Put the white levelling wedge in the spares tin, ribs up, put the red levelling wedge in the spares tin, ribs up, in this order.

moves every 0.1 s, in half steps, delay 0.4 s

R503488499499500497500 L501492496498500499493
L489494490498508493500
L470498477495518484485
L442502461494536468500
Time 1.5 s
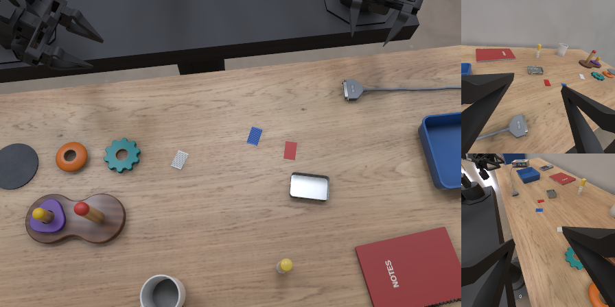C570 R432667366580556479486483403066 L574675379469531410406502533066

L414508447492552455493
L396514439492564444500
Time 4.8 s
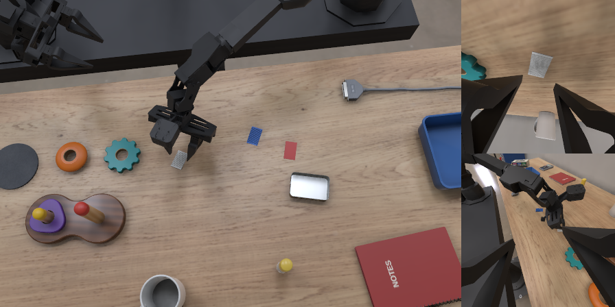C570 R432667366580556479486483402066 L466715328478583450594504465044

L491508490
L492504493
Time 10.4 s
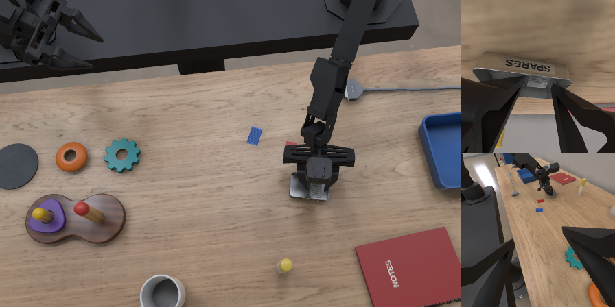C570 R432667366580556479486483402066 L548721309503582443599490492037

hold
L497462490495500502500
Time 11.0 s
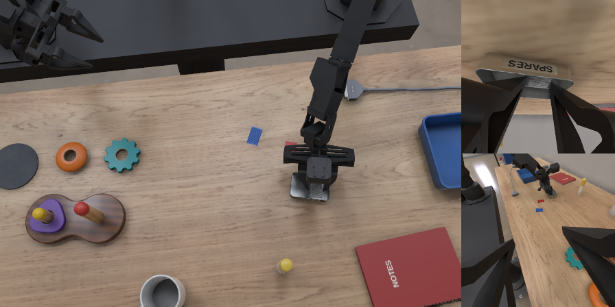C570 R432667366580556479486483402066 L547721309503582443599491492032

L450420572501502515506
L434438594502504518500
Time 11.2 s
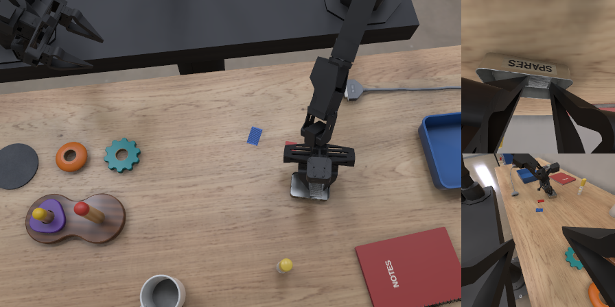C570 R432667366580556479486483402066 L548720310503583444599490491032

L427452602502504518506
L435470592502504518500
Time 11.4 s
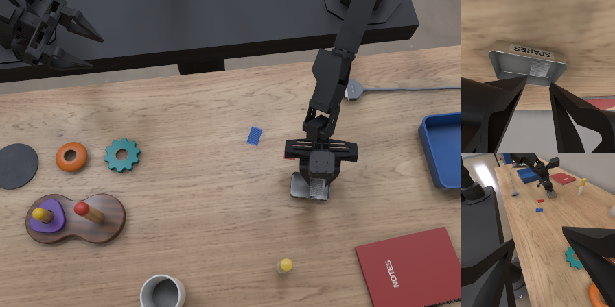C570 R432667366580556479486483402066 L547714311502582443599491492032

L451488570500504517500
L475510542502502511500
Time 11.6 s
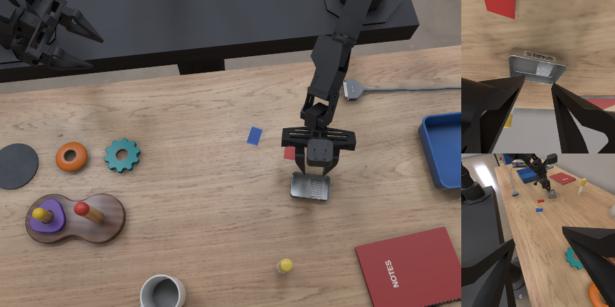C570 R432667366580556479486483402066 L544710317499583445600495491038

L492524518502500507500
L498518506501500504500
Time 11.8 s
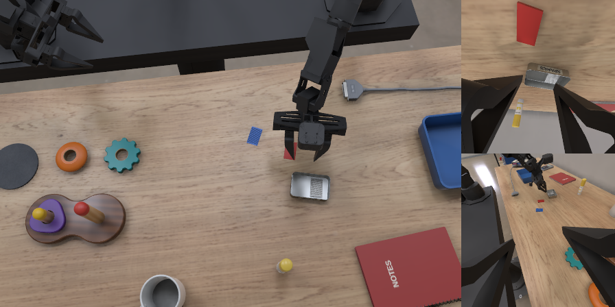C570 R432667366580556479486483402066 L538709326496585447600499490044

hold
L501504498
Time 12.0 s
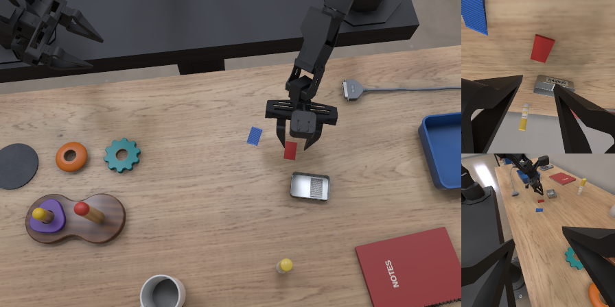C570 R432667366580556479486483402066 L534710332492585449599503489044

hold
L501498496
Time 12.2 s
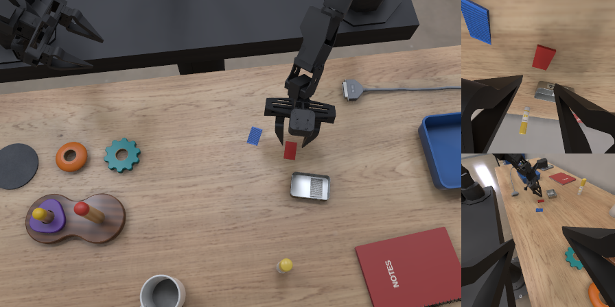C570 R432667366580556479486483402066 L533712333491586449599505489044

L503510499
L504524499497502501500
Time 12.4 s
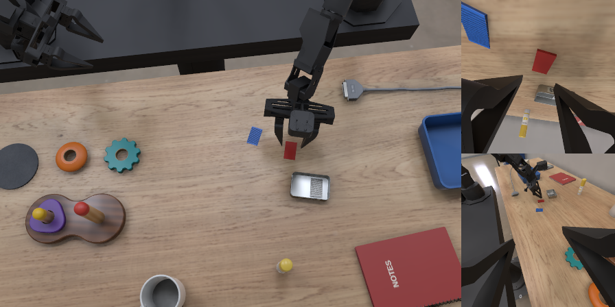C570 R432667366580556479486483402066 L533714334490586450599505489044

L506538500
L507544498500504500500
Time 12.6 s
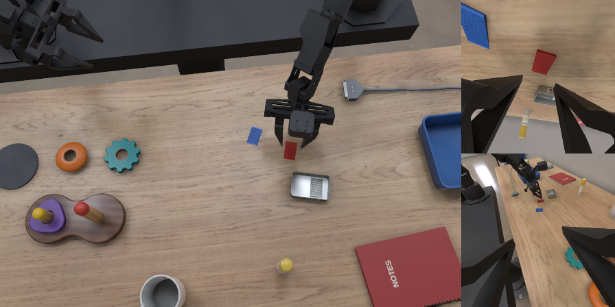C570 R432667366580556479486483402066 L533714334490586450599505489044

L505538498
L503528497
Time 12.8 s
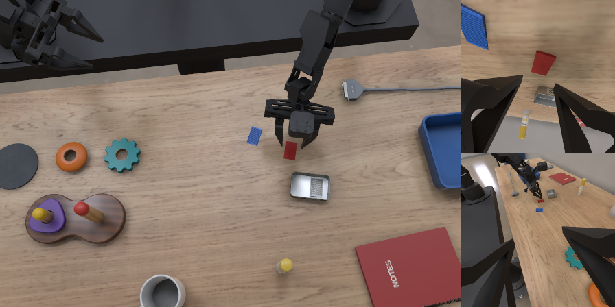C570 R432667366580556479486483402066 L534715334490586450599505489044

hold
L501510498497500501460
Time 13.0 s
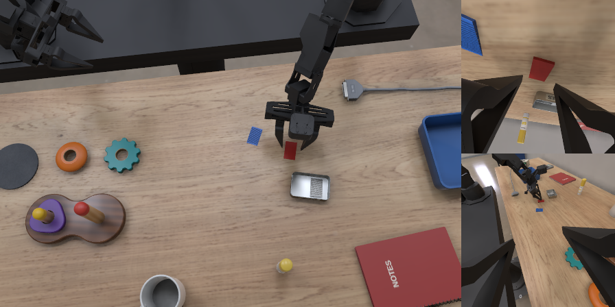C570 R432667366580556479486483402066 L534719334490586450599505488044

L501510498499500502460
L498510499499500502470
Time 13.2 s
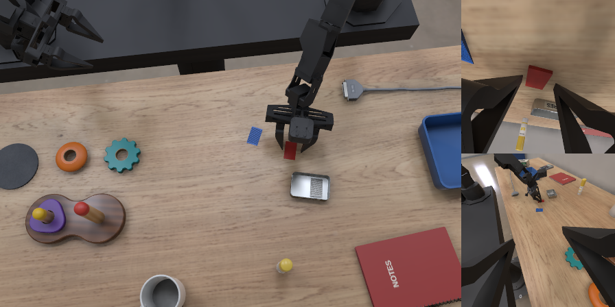C570 R432667366580556479486483402066 L535722334489586451599505487044

L497510503
hold
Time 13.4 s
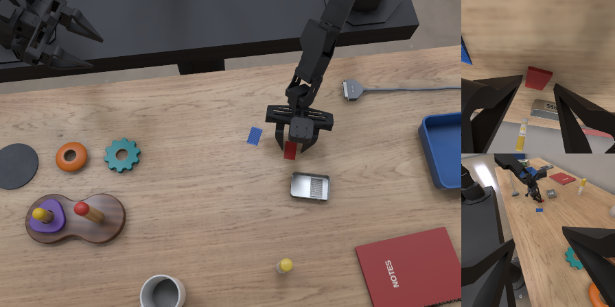C570 R432667366580556479486483402066 L535722334490586450599505488044

hold
hold
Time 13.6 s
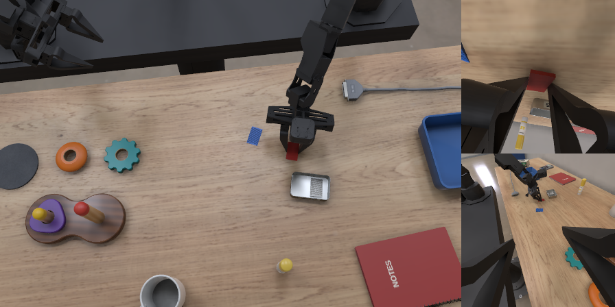C570 R432667366580556479486483402066 L535722333489585449599505488027

hold
hold
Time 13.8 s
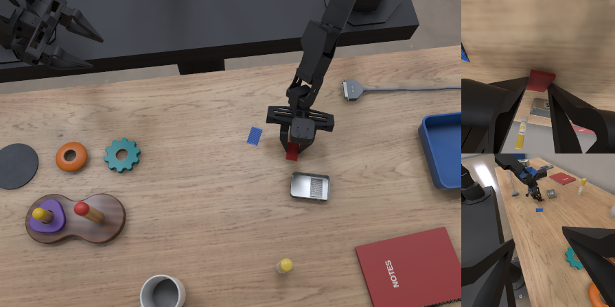C570 R432667366580556479486483402066 L535722333489585449599505488027

hold
R524494485495500496493 L491468497497500503500
R548502472493496496485 L485432488494500506500
R581512456489492496500 L479406487498492512500
R602518444487490495493 L472386482502484524500
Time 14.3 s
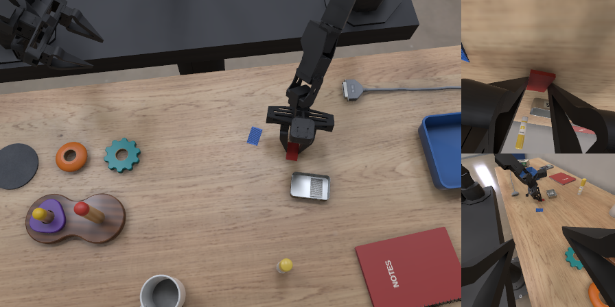C570 R432667366580556479486483402066 L535722333489585449599505488027

R616522434485490495500 L464390481514470539500
R621524430485488495500 L459404484524458553500
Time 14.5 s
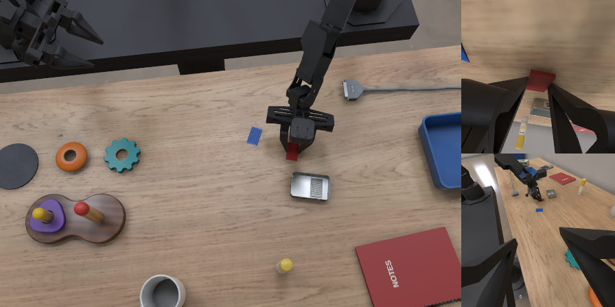C570 R433668365580556479486482403051 L535722333489586449599505487027

R624526428485488495500 L456422487535450563500
R627530427485488495500 L453432488540444569500
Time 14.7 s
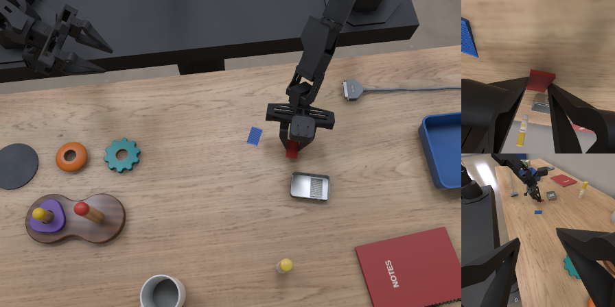C570 R439670362581555479489479403044 L534717333489586450599507489027

R628532428485488495500 L448434491543444572500
R629532426485486495500 L446436492542442574500
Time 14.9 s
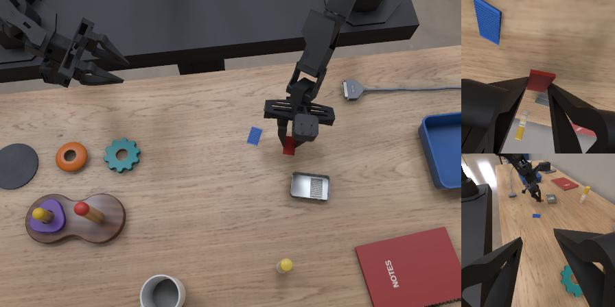C570 R448673357582554480493475403044 L531711333484588455599516497027

R628530423485486495500 L443436493544442574500
R625528425483486494500 L443438493545442573500
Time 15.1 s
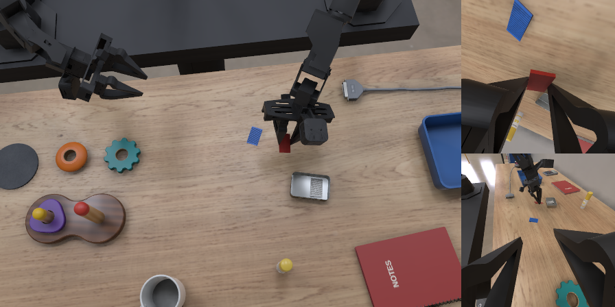C570 R458677351582553481497471404044 L528708333476589462594531514027

R617524437483486494500 L444440496546444571500
R605518452483486494500 L448444499546444571500
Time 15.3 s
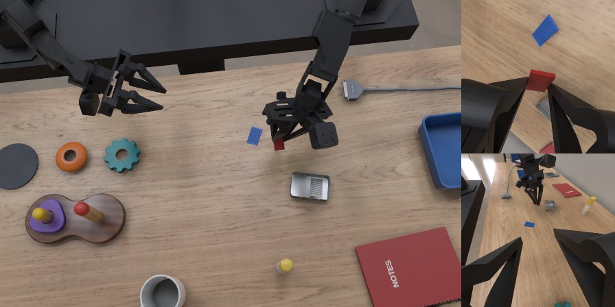C570 R468681346583552482500467405044 L525704333464588468582546533027

R586508472485488495500 L448436499544444570500
R568496487487490495500 L451432500540446569500
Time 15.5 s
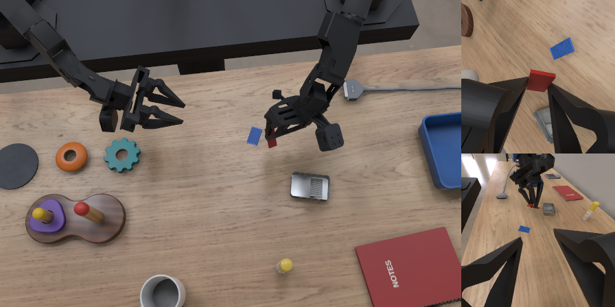C570 R477685339584551483503464407044 L521700333452583473565555553027

R544486496 L456432498534452560500
L464432494525460551500
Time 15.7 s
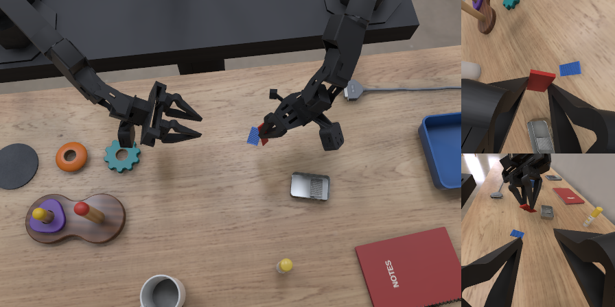C570 R486688334585550484507460408044 L516697333441577475545557569027

R513478498 L474440495514474534500
hold
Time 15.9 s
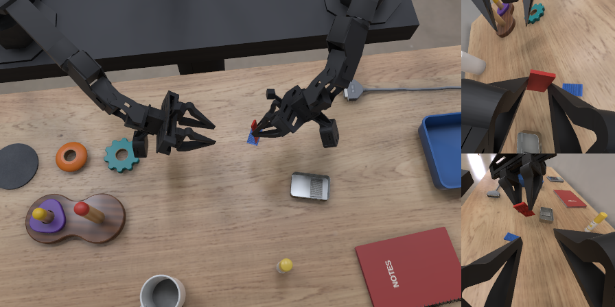C570 R493691332586549485509457410044 L512694334431568474522553582027

hold
hold
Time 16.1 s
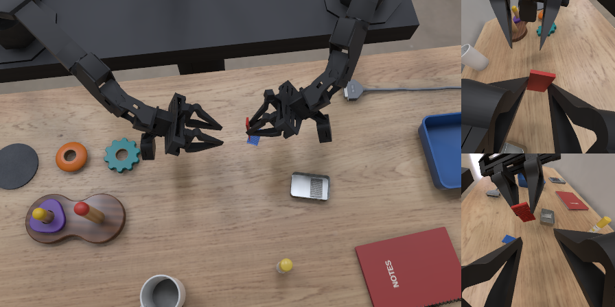C570 R496692332586549486511456411044 L509691334425560472503546589027

R515482499 L498464499494498504500
R527484503
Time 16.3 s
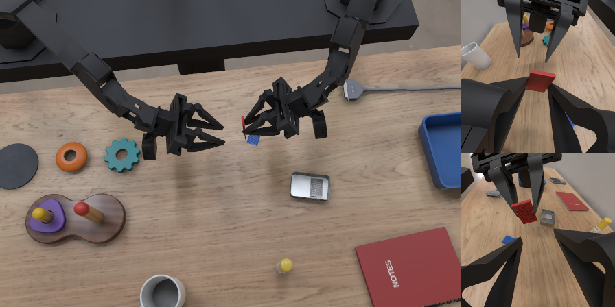C570 R496691332586549486511455411044 L507689333422555469493541591027

R541488510
R552488514498500495500
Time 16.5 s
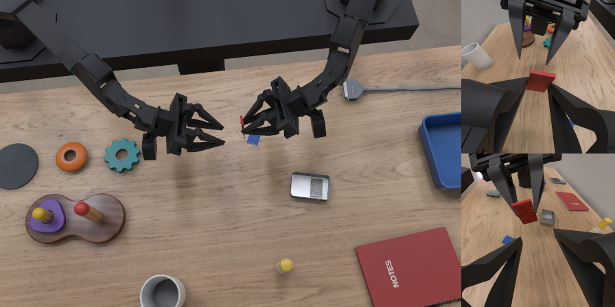C570 R496691332586549486511455411044 L507689333422554469491540591027

R556488517
R550488513
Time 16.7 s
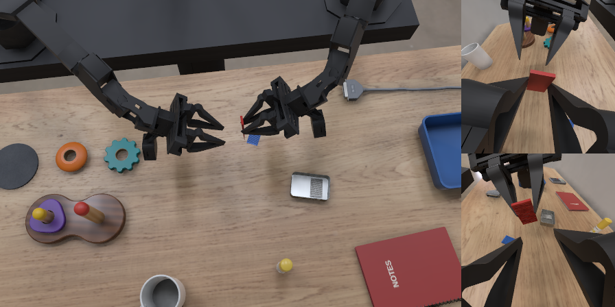C570 R496692332586549486511455411044 L507689333422554469491540591027

R538484507
R528480499
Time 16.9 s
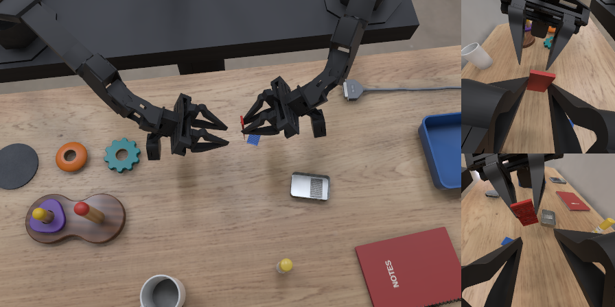C570 R499693333586549486511456411044 L507689333422554469491540591027

hold
R511476493498500495460
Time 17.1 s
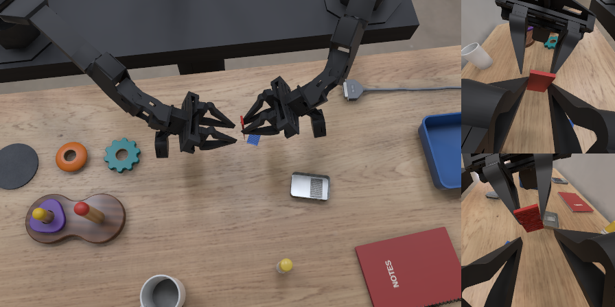C570 R503694335586549486511456411044 L507689333422554469491540591027

R508476494498500495460
R508476496498500495460
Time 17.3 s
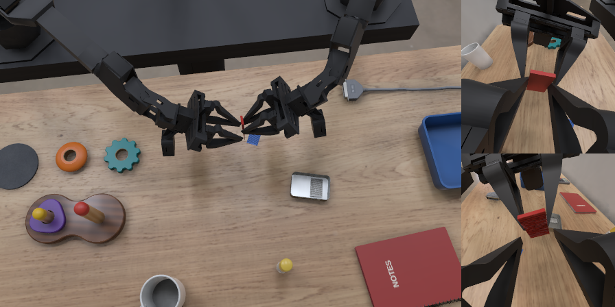C570 R506694336586549487511456411044 L507689333422554469491540591027

R507476498498500495490
R507476498498500495490
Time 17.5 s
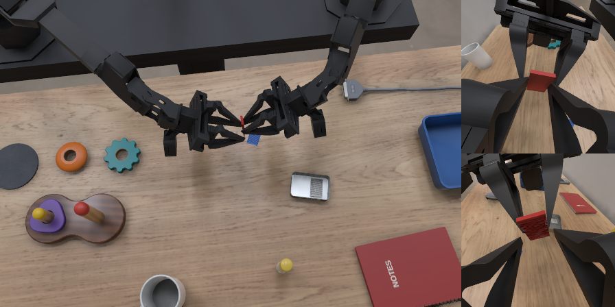C570 R507694335586549486511456411044 L507689333422554469491540591027

R507476498497500497490
hold
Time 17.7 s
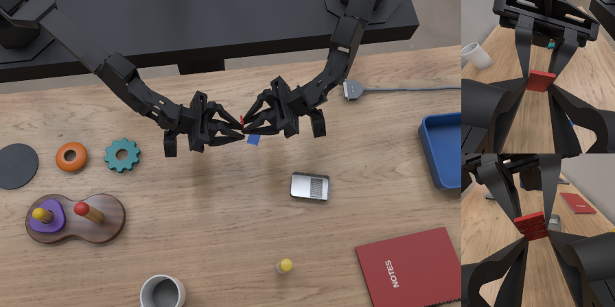C570 R507694335586549486511456411027 L507689333422554469491540591027

hold
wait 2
L496464499494498504517
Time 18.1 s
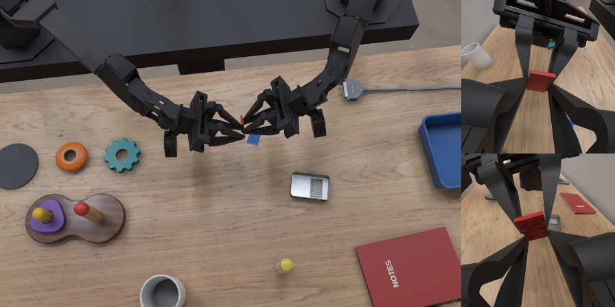C570 R507694335586549486511456411027 L507689333422554469491540591027

hold
R507476498498500495500
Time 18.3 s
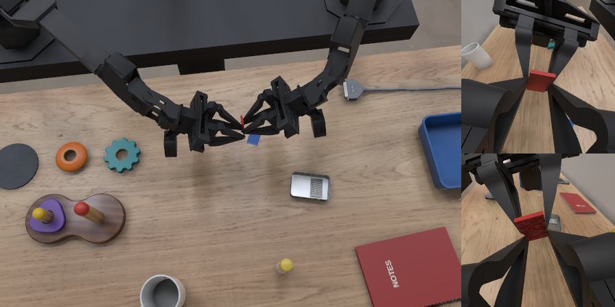C570 R507694335586549486511456411027 L507689333422554469491540591027

L498466499
R499472497 L506466502493502502500
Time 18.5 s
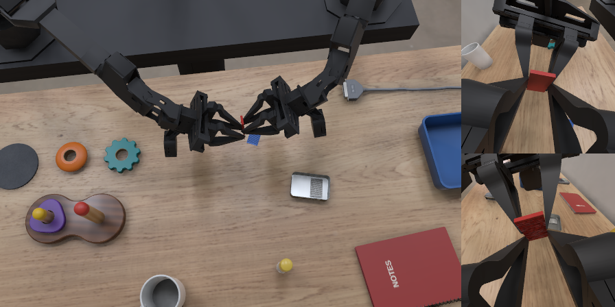C570 R507694335586549486511456411027 L507689333422554469491540591027

R482464498494498498500 L521466507492504499500
R463466496489494507500 L535468514487510489500
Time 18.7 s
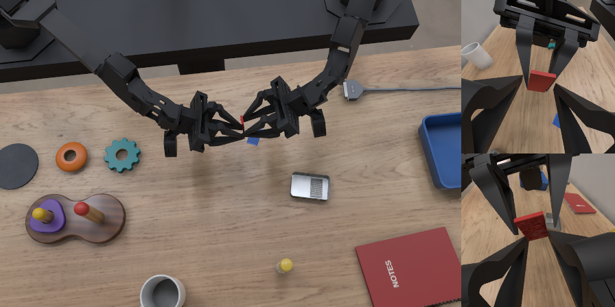C570 R507694335586549486511456411027 L507689333422554468490540591044

R452460492478486516500 L548472521479516476500
R456460491463476527500 L545478530470526458500
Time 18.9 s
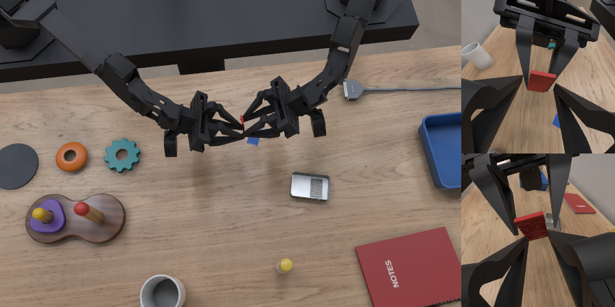C570 R507694335586549486511456411027 L507689333422554468490540591044

R468478500452464543500 L534484543461538442500
R480494508443456555500 L523488550456544432500
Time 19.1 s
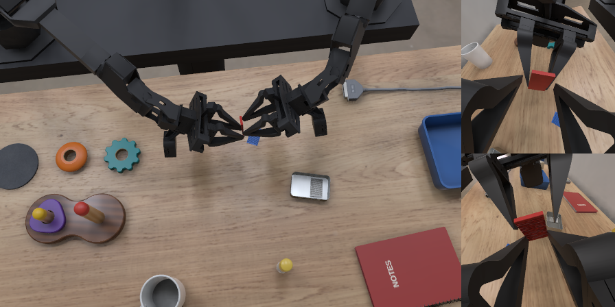C570 R505697336585550487512456411027 L508689334422555469492540591044

R490492511437450559500 L515490554453550427500
R490500511436450563500 L515490556452552424500
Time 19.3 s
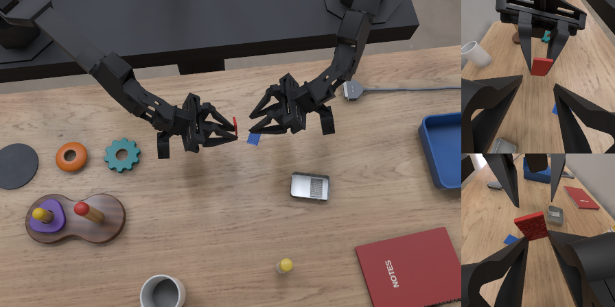C570 R501697335582555488519453414027 L512689336425559470499544590044

R484512509437450565500 L520488553450552424500
R482512504437452565500 L522488552450552424500
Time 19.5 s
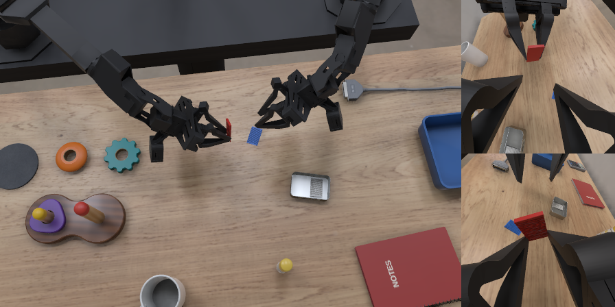C570 R498700335575565489534448422027 L515690339433569472516550585044

R479508499437452565500 L522488552452554424500
R481508500436452565500 L524490553455554423500
